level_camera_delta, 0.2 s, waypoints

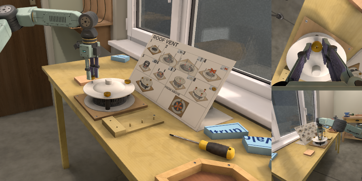R -198 450 1198, 0 100 0, 47 0 88, 28. Base. Camera 568, 0 40 92, 100 -1 0

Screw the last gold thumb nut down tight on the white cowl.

R501501500500500500488 B500500500
